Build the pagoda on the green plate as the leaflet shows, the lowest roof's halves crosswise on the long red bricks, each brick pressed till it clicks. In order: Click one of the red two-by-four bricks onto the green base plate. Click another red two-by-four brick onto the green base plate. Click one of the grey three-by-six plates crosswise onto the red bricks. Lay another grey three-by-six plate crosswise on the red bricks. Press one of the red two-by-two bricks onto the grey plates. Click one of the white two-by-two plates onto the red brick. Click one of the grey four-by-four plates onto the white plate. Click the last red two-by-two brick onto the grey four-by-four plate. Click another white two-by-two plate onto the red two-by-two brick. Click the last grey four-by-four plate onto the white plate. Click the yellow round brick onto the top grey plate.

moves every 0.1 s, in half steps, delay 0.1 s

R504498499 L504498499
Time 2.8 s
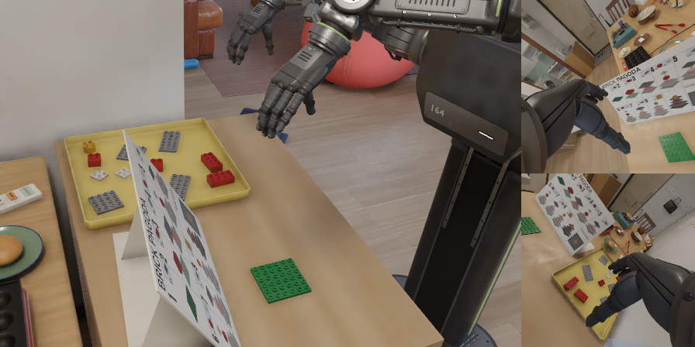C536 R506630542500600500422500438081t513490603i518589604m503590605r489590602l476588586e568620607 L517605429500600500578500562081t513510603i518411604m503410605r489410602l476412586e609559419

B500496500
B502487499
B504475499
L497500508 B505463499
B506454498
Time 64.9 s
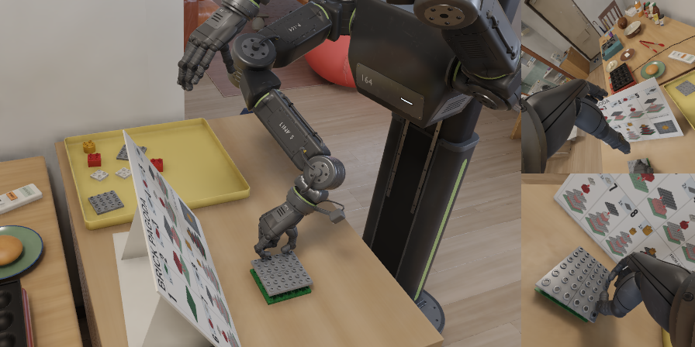C536 R521696449502600500408502462013t514522591i514557592m506536562r492534555l482533550e503620516 L484605462500600500579500561081t513510603i518411604m503410605r489410602l476412586e575558451

R437494616502506499500e440446574
R433494617e442452580
R428494615503506501500e450448583
R425494612e456456587
R420496610503504501500e454470605
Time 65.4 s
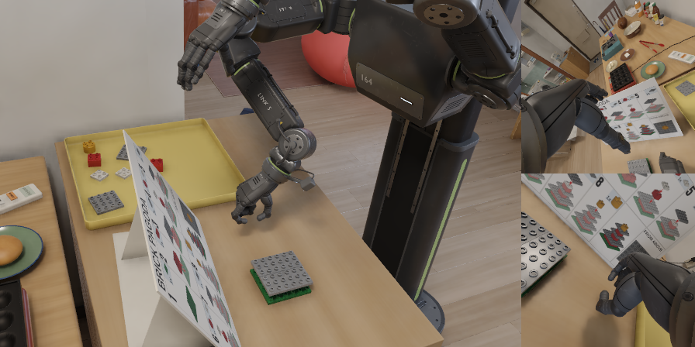C536 R508695472502600500406502465011t514523591i514557592m506536562r492534555l482533550e492607530 L484605462500600500579500561081t513510603i518411604m503410605r489410602l476412586e575558451

R416494605502504499500
R412494600500506500500
R410496596e473506632
R407496593501506502500e481524646
R403494588e492542653
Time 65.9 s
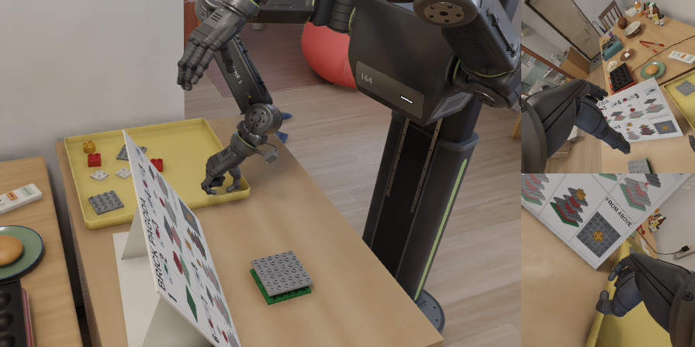C536 R490694494502600500405502468011t514523591i514557592m506536562r492534555l482533550e484603555 L484606462500600500579500561081t513510603i518411604m503410605r489410602l476412586e575558451

R397494584501504502500e507544647
R393494579501504502500e514534627
R392494575501506502500e518526604 Le498504501
R390494570e520520582
R386494565501506502500e517506562
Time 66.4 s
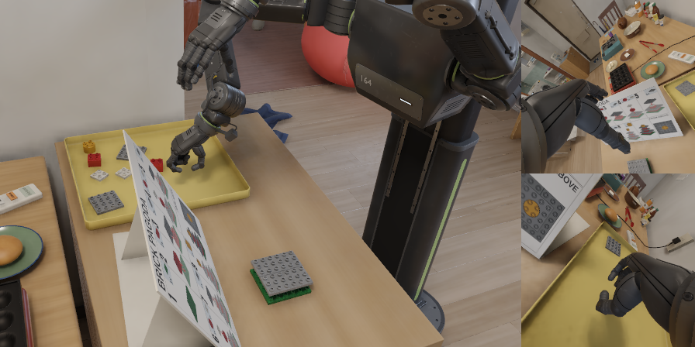C536 R468693512502600501404502471011t514523591i514557592m506536562r492534555l482533550e484610584 L484605463500600500579500561081t513510603i518411604m503410605r489410602l476412586e575559451

R382494560e512502536
R379494554499504503500e506492521
R379492548499504503500
R378492546499506503500
R376492540
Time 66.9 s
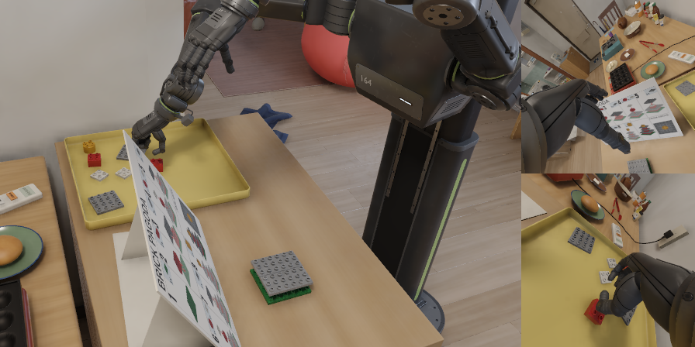C536 R442693525501600501404502474011t514523591i514557592m506536562r492534555l482533550e487611593 L484606462500600500579500561081t513510603i518411604m503410605r489410602l476412586e575559451

R377494536501506502500
R383496529
R395498523499504503500
R418508514499504503500e489518442
R443518509
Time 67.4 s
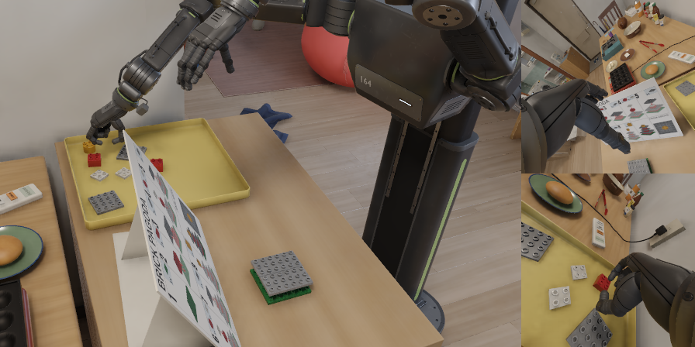C536 R416692533501600501403502477011t514523591i514557592m506536562r492534555l482533550e485612587 L484605462500600500579500561081t513510603i518411604m503410605r489410602l476412586e575559451

R471522502
R489520500
R500512500
hold
hold
